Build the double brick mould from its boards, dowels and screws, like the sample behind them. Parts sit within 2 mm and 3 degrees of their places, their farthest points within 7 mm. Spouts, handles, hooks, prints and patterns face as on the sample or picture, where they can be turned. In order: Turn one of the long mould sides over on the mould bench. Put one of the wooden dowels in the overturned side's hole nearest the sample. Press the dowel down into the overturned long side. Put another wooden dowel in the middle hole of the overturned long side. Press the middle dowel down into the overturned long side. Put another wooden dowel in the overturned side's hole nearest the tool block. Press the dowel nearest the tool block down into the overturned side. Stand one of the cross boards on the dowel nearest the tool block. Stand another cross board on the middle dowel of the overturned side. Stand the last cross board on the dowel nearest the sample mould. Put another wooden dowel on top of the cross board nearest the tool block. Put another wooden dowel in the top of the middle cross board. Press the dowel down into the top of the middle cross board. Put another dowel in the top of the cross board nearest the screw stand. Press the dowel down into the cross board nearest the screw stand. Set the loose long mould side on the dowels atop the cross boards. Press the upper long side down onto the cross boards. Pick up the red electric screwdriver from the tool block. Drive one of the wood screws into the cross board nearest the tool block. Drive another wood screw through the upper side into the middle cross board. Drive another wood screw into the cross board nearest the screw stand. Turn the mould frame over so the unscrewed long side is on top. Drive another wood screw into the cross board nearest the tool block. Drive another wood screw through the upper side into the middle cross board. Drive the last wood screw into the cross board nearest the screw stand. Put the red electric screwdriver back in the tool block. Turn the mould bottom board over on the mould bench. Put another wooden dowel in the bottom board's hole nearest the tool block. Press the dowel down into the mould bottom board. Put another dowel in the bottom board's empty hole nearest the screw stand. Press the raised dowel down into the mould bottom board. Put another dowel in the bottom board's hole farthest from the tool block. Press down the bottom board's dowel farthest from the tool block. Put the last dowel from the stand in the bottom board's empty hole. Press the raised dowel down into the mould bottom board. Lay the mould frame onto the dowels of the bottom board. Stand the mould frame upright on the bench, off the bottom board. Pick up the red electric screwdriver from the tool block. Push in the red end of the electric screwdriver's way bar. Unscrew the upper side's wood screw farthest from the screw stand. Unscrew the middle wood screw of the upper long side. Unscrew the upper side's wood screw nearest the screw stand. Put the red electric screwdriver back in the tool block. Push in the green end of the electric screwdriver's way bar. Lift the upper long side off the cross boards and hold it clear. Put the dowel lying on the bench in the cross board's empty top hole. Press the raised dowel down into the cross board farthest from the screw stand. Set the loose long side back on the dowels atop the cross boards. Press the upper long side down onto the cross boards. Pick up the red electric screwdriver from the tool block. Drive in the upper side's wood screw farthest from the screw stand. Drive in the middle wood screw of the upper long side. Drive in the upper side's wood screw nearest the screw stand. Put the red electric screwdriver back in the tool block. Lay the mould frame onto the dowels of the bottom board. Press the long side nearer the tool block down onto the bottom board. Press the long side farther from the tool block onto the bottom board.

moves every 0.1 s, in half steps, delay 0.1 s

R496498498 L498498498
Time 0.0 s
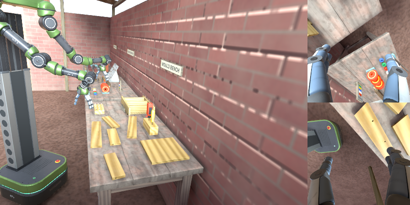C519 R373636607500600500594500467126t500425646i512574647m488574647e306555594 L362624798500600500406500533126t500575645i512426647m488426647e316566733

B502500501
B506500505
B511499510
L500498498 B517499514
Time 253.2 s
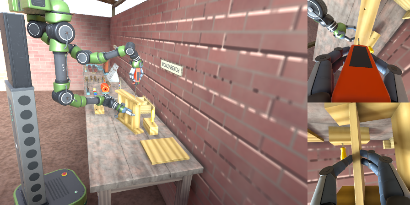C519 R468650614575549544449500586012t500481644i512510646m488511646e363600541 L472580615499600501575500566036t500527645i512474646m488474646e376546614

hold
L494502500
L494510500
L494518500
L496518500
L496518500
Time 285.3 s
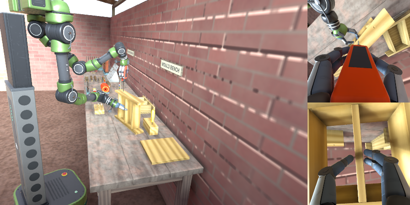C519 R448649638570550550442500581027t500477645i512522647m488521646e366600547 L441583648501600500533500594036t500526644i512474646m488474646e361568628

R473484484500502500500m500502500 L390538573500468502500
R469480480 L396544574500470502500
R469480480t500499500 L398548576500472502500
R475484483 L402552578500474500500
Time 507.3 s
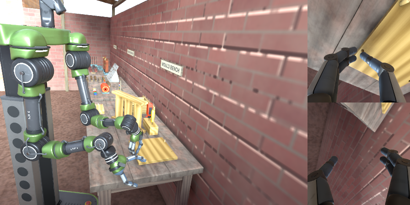C519 R491659449583549524522430568104t500439645i512560647m488560647e365639458 L483675516502600500565499576006t500511644i512488647m488488647e402636552

Lt500504503
L494522498t500505504
L494510498t500506504
L494492498t500507505
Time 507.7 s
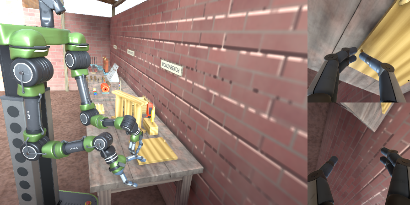C519 R491659449583549524522430568104t500439645i512560647m488560647e365639458 L484676517502600501565498576005t500510643i512488647m488488647e402636552

L496472498
L496462500
Lt500501500
L496484502t500497498
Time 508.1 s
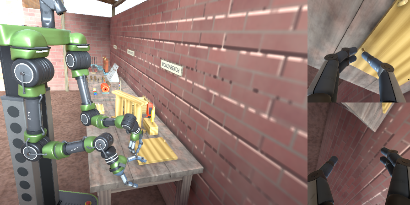C519 R492659449583550524522430568104t500439645i512560647m488560647e365640458 L483671516501600500566499576012t500517648i512488647m488488647e403636551

hold
hold
hold
L526480529500494500500
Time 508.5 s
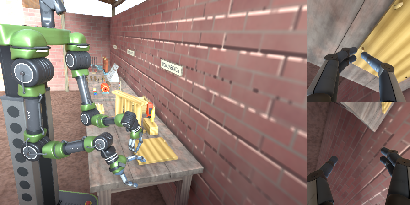C519 R491659449583550524522430568104t500439645i512560647m488560647e365640458 L483670516501600500566500576009t500514646i512488647m488488647e403636551

L551462557500490500500
L575456584500484498500
L582462595500482498500
L584470605502480500500
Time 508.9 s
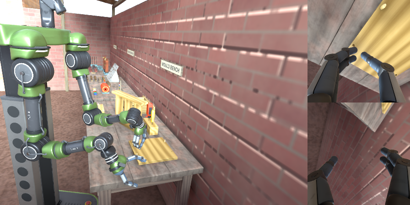C519 R491659449583549524522430568104t500439645i512560647m488560647e365640458 L490666524501600500562500579009t500514646i512488647m488488647e407635551

L583472609502478500500
L579474612502478500500
L575476614500478498500
L569476616500480498500
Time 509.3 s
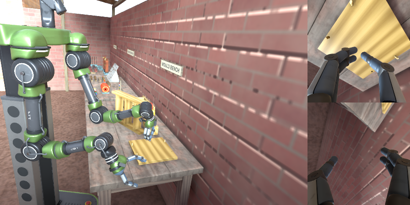C519 R491659449583550524522430568104t500439645i512560647m488560647e365640458 L507660545500600500550500587009t500514646i512488647m488488647e421630555

L565476620500480498500
L561476623502478500500
L557478625502478500500
L551478625502478500500
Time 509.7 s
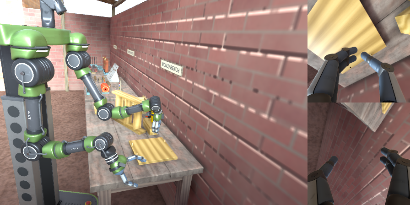C519 R491659449583550524522430568104t500439645i512560647m488560647e365640458 L519657566500600500538500592009t500514646i512488647m488488647e431625561

L546480628500478498500
L540480630500478498500
L536482634502478498500
L528482635502476500500
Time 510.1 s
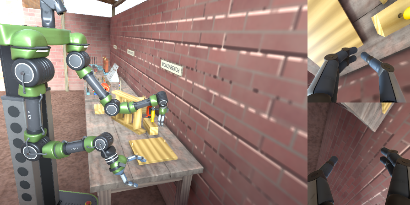C519 R491659449583550524522430568104t500439645i512560647m488560647e365640458 L526654585500600500527500596009t500514646i512488647m488488647e438621568

L522484635502476500500
L514484635500476500500
L508484636500476500500
L500486638502476498500
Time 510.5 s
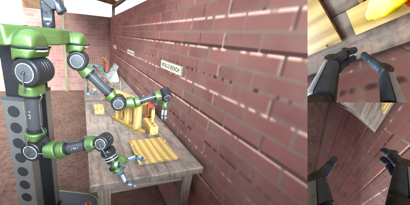C519 R491659449583550524522430568104t500439645i512560647m488560647e365640458 L531651609500600500513500599009t500514646i512488647m488488647e445613578

L492486637502476498500
L484490637502476498500
L478490636500476500500
L468492634500476500500
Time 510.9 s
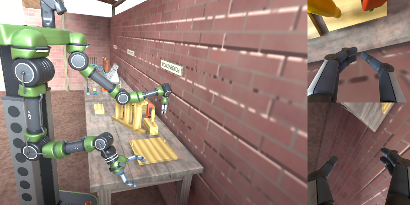C519 R491659449583550524522430568104t500439645i512560647m488560647e365640458 L530649633500600500498500600009t500514646i512488647m488488647e449606589

L462492632500476500500
L451494629502476500500
L445494625502476500500
L437496622502476500500
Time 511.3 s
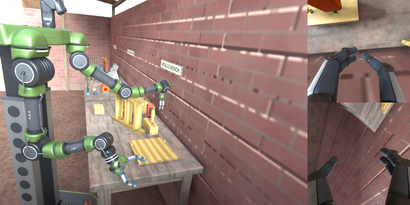C519 R491659449583550524522430568104t500439645i512560647m488560647e365640458 L523649660500600500482500598009t500514646i512488647m488488647e449598604

L431496618500476500500
L423498615500476500500
L416500609500476500500
L408500604502476500500
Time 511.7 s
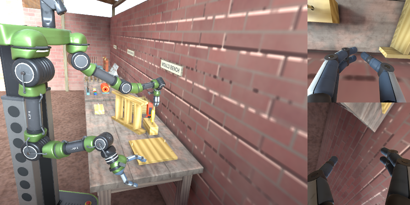C519 R491659449583550524522430568104t500439645i512560647m488560647e365640458 L513648678500600500470500595009t500514646i512488647m488488647e447594613

L404502600502476500500
L397504594502476500500
L395504588500478500500
L389506583500478500500
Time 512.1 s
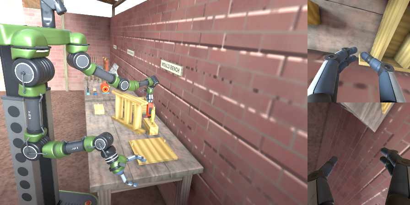C519 R491659449583550524522430568104t500439645i512560647m488560647e365640458 L495649698500600500454500589009t500514646i512488647m488488647e439592624

L384508577500478500500
L380508571500478500500
L378508565502478500500
L375508559502478500500
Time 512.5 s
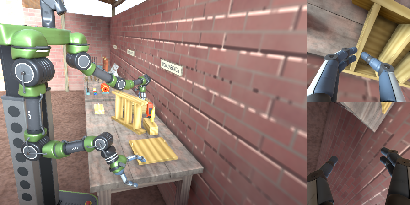C519 R491659449583550524522430568104t500439645i512560647m488560647e365640458 L475651712500600500443500582009t500514646i512488647m488488647e430594631

L373510554500480500500
L371512550500480500500
L368512544500480500500
L368512540500480500500
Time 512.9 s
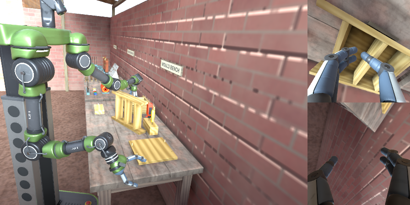C519 R491659449583550524522430568104t500439645i512560647m488560647e365640458 L456653721500600500434500575009t500514646i512488647m488488647e422597634

L366514534500480500500
L363514528500482500500
L369512522500482500500
L409508513
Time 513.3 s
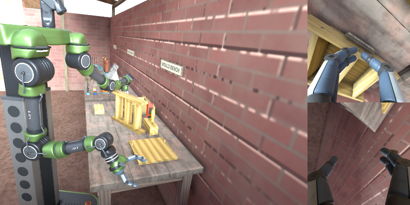C519 R491659449583550524522430568104t500439645i512560647m488560647e365640458 L433656728501600500426501567009t500514646i512488647m488488647e411601637

L452502505
hold
L498498498
hold
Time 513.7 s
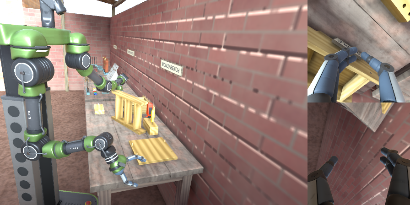C519 R491659449583550524522430568104t500439645i512560647m488560647e365640458 L421657730501600499423501563009t500514646i512488647m488488647e405603637

hold
hold
hold
L498498496
hold
